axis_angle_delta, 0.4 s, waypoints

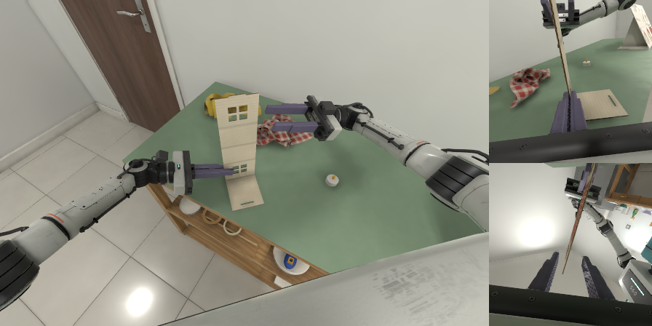R 514 -188 1019, -1 98 20, -99 1 -10, 50. L 515 -61 834, 0 -96 -26, -100 0 0, 2. Base. Head -14 52. Camera 143 -18 1348, 60 -15 -79, -24 -97 0

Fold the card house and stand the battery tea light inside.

right position: 0.0 1.0 0.6; rotation: 0.81 0.58 0.08 9.9
left position: 0.0 0.0 0.0; rotation: 0.13 -0.98 -0.17 0.1; gripper: 0.0
base: 0.0 0.0 0.0
head: 0.1 -0.1
